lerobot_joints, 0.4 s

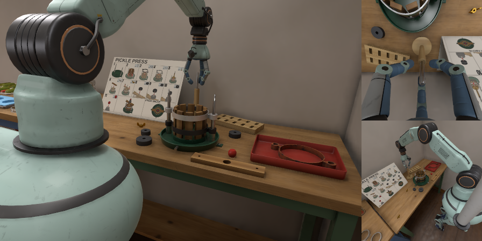R joints 2 46 63 0 67 -64, 634 -26 196, 0 0 -100, 48 88 0, 38, tips 0 -27 146, 23 13 147, -23 13 147. Torso joints 315. Base. Camera -321 -384 366, 86 39 -32, 42 -91 2
{"j1.pos": 2.4, "j2.pos": 46.1, "j3.pos": 62.9, "j4.pos": 0.3, "j5.pos": 66.7, "j6.pos": -63.7, "grip.pos": 27, "thumb_x.pos": 0.0, "thumb_y.pos": -27.2, "thumb_z.pos": 146.4, "index_x.pos": 23.0, "index_y.pos": 13.4, "index_z.pos": 146.7, "middle_x.pos": -23.3, "middle_y.pos": 13.3, "middle_z.pos": 146.7, "t1.pos": 314.9, "forward.pos": 0.0, "left.pos": 0.0, "turn_left.pos": 0.0}

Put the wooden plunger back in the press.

{"j1.pos": 2.4, "j2.pos": 48.3, "j3.pos": 64.8, "j4.pos": 0.3, "j5.pos": 62.3, "j6.pos": -63.7, "grip.pos": 19, "thumb_x.pos": 0.0, "thumb_y.pos": -22.2, "thumb_z.pos": 146.4, "index_x.pos": 18.1, "index_y.pos": 10.4, "index_z.pos": 146.7, "middle_x.pos": -17.7, "middle_y.pos": 10.0, "middle_z.pos": 146.7, "t1.pos": 315.0, "forward.pos": 0.2, "left.pos": -0.1, "turn_left.pos": 0.0}
